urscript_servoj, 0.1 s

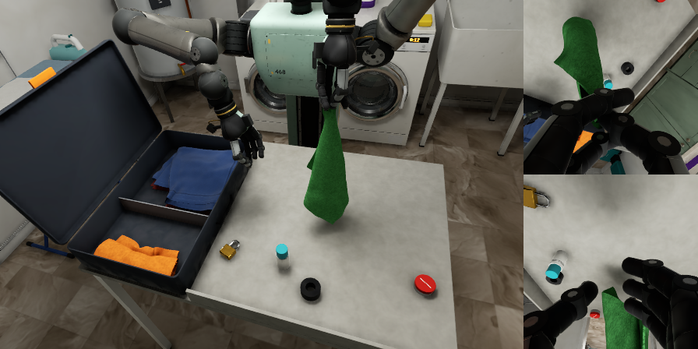R joints 120 39 -105 122 -59 16 0, 468 -52 226, 11 36 -93, -99 3 -11, 24, tips 0 -22 144, 23 20 147, 0 20 147, -23 20 146. L joints 165 32 -123 116 -72 41 20, 461 176 431, 32 3 -95, 79 55 28, 0, tips 0 -4 141, 23 11 140, 0 -17 150, -23 10 141. Torso joints 685. Base. Camera 1106 271 853, -65 -30 -70, -32 94 -10
servoj([2.0918, 0.6801, -1.8298, 2.1347, -1.0211, 0.2863, 0.0060]) # right
rq_move(207) # right
set_thumb([0.000, -0.022, 0.144]) # right
set_index([0.023, 0.020, 0.147]) # right
set_middle([0.000, 0.020, 0.147]) # right
set_ring([-0.023, 0.020, 0.146]) # right
servoj([2.8792, 0.5556, -2.1459, 2.0284, -1.2589, 0.7159, 0.3468]) # left
rq_move(255) # left
set_thumb([0.000, -0.004, 0.141]) # left
set_index([0.023, 0.011, 0.140]) # left
set_middle([0.000, -0.017, 0.150]) # left
set_ring([-0.023, 0.010, 0.141]) # left
set_torso([0.685])
set_base([0.000, 0.000, 0.0000])

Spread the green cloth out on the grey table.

servoj([2.0774, 0.6969, -1.8166, 2.1525, -0.9971, 0.2856, 0.0234]) # right
set_thumb([0.000, -0.022, 0.145]) # right
set_index([0.023, 0.019, 0.146]) # right
set_middle([0.000, 0.019, 0.146]) # right
set_ring([-0.023, 0.019, 0.146]) # right
servoj([2.8632, 0.5497, -2.1228, 2.0292, -1.2854, 0.7024, 0.1878]) # left
set_thumb([0.000, -0.018, 0.131]) # left
set_index([0.023, 0.012, 0.140]) # left
set_middle([0.000, 0.008, 0.140]) # left
set_ring([-0.023, 0.011, 0.141]) # left
set_base([0.000, 0.000, 0.0004])
